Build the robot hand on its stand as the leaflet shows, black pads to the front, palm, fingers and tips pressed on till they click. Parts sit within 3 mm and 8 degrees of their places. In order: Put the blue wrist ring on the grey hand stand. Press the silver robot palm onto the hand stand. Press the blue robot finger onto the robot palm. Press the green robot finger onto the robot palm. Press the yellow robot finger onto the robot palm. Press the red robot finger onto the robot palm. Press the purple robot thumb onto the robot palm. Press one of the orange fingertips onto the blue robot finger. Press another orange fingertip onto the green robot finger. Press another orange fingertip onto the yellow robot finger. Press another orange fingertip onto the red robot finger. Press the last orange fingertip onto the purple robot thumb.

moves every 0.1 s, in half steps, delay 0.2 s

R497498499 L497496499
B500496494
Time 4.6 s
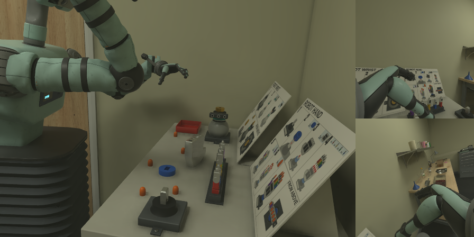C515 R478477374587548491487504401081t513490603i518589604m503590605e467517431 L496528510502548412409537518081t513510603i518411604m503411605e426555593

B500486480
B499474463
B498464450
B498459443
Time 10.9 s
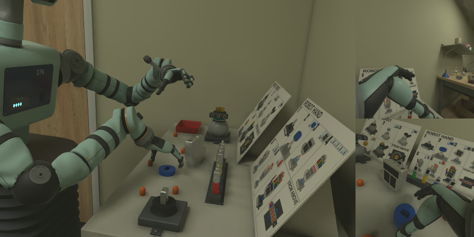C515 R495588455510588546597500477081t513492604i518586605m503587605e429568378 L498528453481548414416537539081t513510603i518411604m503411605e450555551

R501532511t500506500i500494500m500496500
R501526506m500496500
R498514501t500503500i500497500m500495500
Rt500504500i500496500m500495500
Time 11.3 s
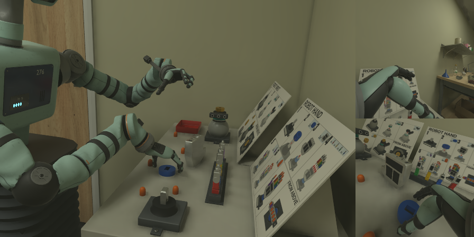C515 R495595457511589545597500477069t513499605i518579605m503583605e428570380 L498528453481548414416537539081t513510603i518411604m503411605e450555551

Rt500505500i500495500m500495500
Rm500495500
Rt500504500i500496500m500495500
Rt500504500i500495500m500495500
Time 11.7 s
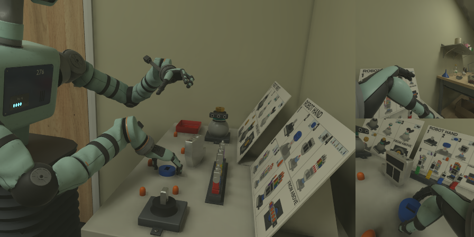C515 R495596457511588545597500477059t513504605i518574605m504576605e428570380 L498528453481548414416537539081t513510603i518411604m503411605e450555551

Rt500504500m500495500
Rt500504500i500499500m500495500
Rt500499500i500501500m500495500
Rm500495500
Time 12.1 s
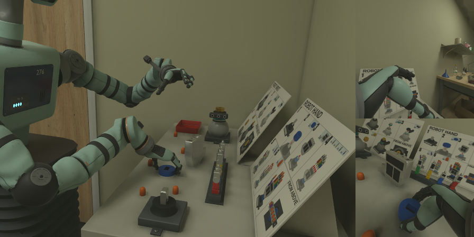C515 R495596457511588545597500477053t513506605i518571605m504572605e428570380 L498528453481548414416537539081t513510603i518411604m503411605e450555551

R498494496t500505500i500497500m500499500
R498478487t501515499i500492499m500498499
R500462471t501522498i500487499m500496499
R499456443502498499500m500494499e500484449
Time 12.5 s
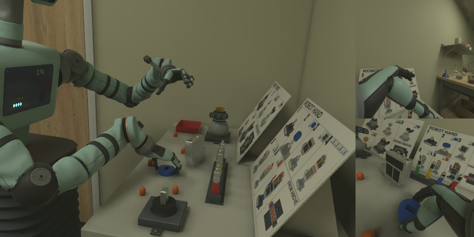C515 R495594456511588545597500477051t513507605i518571605m504570605e428570379 L498528453481548414416537539081t513510603i518411604m503411605e450555551

R500456416502496499500t501521497i499486499m500492499e493480426
R499456401500496500500t501520497e488476419
R497454397e483474419
R495452398500496500500e480470421
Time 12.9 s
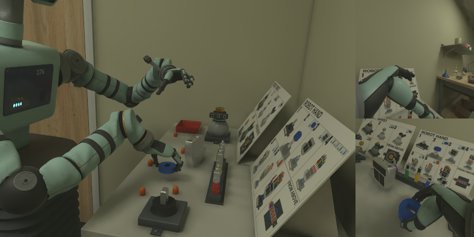C515 R496584437510588546598499479049t513508605i517570605m503570605e426566365 L498528453481548414416537539081t513510603i518411604m503411605e450555551

R494450399e476464423
R495450398499496503500
R495454398499496503500
R498464399500496500500
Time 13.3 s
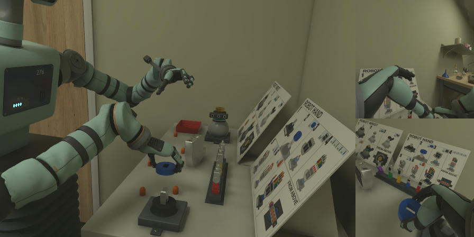C515 R495574415509588546598500482049t513508604i517570605m503570605e421559347 L498528453481548414416537539081t513510603i518411604m503411605e450555551

R500480407500496500500
R500506436
R500526467500498500500
R500520487
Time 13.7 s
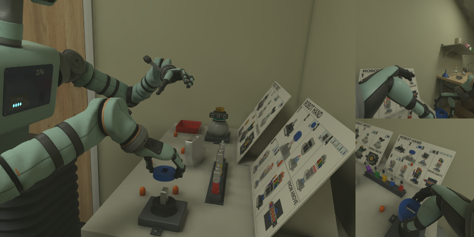C515 R495572399508588547599500484049t513508604i517570605m503570605e413554336 L498528453481548414416537539081t513510603i518411604m503411605e450555551

hold
hold
hold
hold
hold
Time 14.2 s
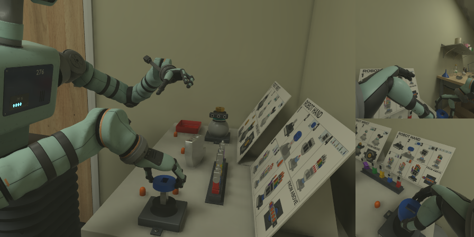C515 R495575397507588546599500485049t513508604i517570605m503570605e411555336 L498528453481548414416537539081t513510603i518411604m503411605e450555551

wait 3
R496498502
hold
hold
R498496501
hold
hold
R499502498502500499500
R501508497504500498500
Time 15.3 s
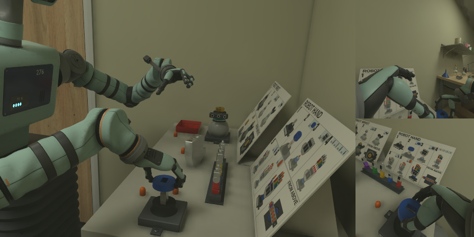C515 R495575398507588546599500485049t513508604i517570605m503570605e412555336 L498528453481548414416537539081t513510603i518411604m503411605e450555551

R499510498
R497508499
R497504499
hold
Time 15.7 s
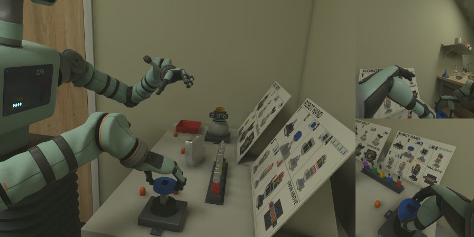C515 R496577397508587548599499485049t513508604i517570605m503570605e410557336 L498528453481548414416537539081t513510603i518411604m503411605e450555551

hold
hold
hold
R498514501499498498500
R498532501
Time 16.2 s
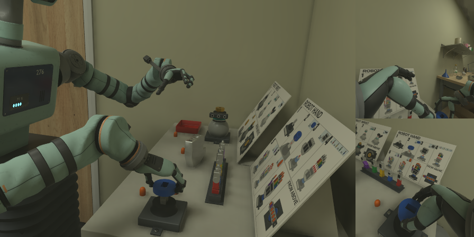C515 R496578397508587548599499485049t513508604i517570605m503570605e410557336 L498528453481548414416537539081t513510603i518411604m503411605e450555551

R497534499
R497526499
R497512499
hold
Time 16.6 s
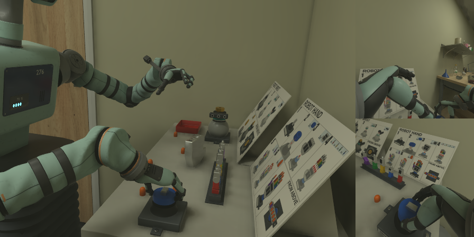C515 R496585397508588548599499486049t513508604i517570605m503570605e408561338 L498528453481548414416537539081t513510603i518411604m503411605e450555551

R498498501
hold
Rt500515498i500490499m500494499
Rt500505500i500497500m500498500
Rt500499500i500501500m500501500
Rt500499500i500501500m500502500
Rt500499500i500502500m500502500
Rt500498500i500502500m500502500
Rt500495500i500506500m500505500
Ri500504500m500505500
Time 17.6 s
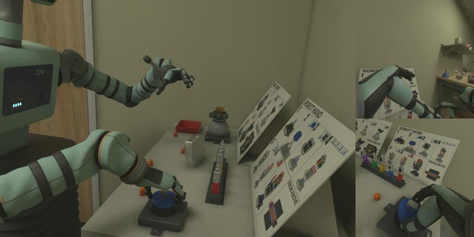C515 R496586397508588548599499486056t512505604i518573605m503573605e408561338 L498528453481548414416537539081t513510603i518411604m503411605e450555551

Rt500497500
hold
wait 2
R497476499 L508516512508498503500t500495501i500505501m500506500
R496456497502500499500 L519536526517498503500t500489501i500511501m500511500
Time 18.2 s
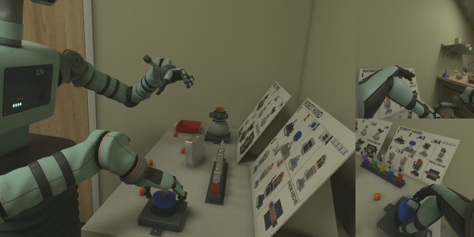C515 R496585397508588548599499486063t512501604i518577605m503577605e408561338 L498528453481548414416537539081t513510603i518411604m503411605e450555551

R496450487508498498500 L529550537524498504500t500489501i500512501m500512500
R494452469514498498500 L534560543528496507500t500496501i500502500m500501500
R489456445522498496500 L537564544529496506500t500487501i500507501m500503500
R486460429530496492500 L536566543531498505500t500497500i500504500m500505500
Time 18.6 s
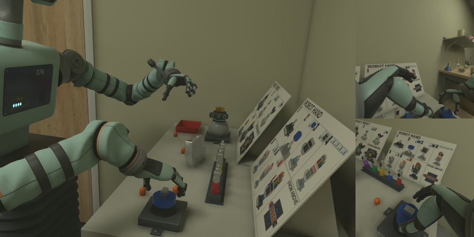C515 R495577395509586551599498486063t512501604i518577605m503577605e407556334 L503538459481558421414529542065t513500605i518422606m503421605e448551555

R486466420533494491500e445498473 L536564543531500505500t500500499i500502499m500505500
R487474417534494493500e452506483 L536564543531500505500t500502499i500500499m500503500
R488480419534494493500e461512492 L537564544531500505500t500493500i500504500m500503500
R486482420534494493500e470518501 L534560543531500505500t500499500i500501500m500501500
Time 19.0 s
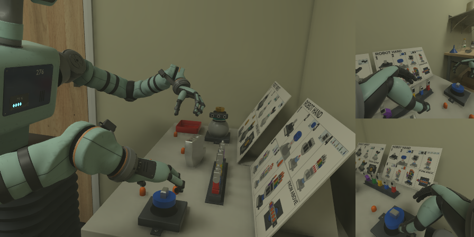C515 R493568378511569571599496489063t512501604i518577605m503577605e395555327 L512556471478575438413513547059t513497605i518425605m503425605e449548556

R486484420534494493500e481522507 L528550535526502503500t500494500i500505500m500503500
R485484423534494493500e492522511 L521538525519502502500t500503500i500498500m500499500
R487482431531496494500e503518510 L511520514512500501500m500499500
R491482444524496495500e509510509
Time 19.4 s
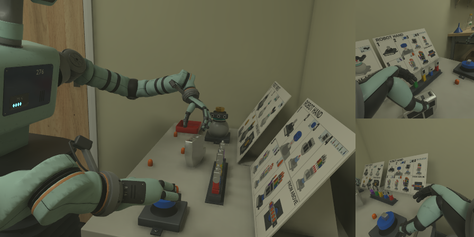C515 R491565363511551585599493492063t512501604i518577605m503577605e390559328 L518567478474584452413502549052t513492605i518429605m504427605e452547554

R494490469514496498500
hold
R496496502
hold
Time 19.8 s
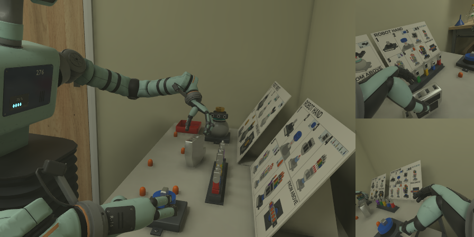C515 R489562353509537592599491493063t512501604i518577605m503577605e391560329 L520569480474585455413500549057t513495605i518426606m504426605e452546554

R498498501
hold
hold
hold
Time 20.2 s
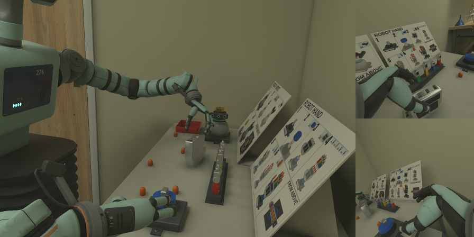C515 R489562353509538592599491493063t512501604i518577605m503577605e391560329 L519569480474585455413500549057t513495605i518426606m504426605e452546554

hold
L496494500
hold
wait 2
L496522495t500498500i500504500m500505500
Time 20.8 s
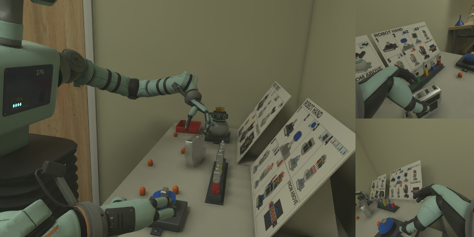C515 R489562353509538592599491493063t512501604i518577605m503577605e391560329 L519568480474585455413500549057t513495605i518426606m504426605e452546554

L495546489
L495550489i500504500m500505500
L493538490t500498500i500504500m500505500
L494520496t500498500i500505500m500505500
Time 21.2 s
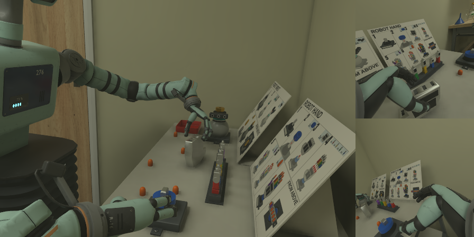C515 R489562353509538592599491493063t512501604i518577605m503577605e391560329 L519578477474585455413500549051t513494605i518430606m504431605e451550553

Lt500498500m500505500
Lt500498500i500505500m500505500
L497496499t500497500i500505500m500505500
Li500506500m500505500
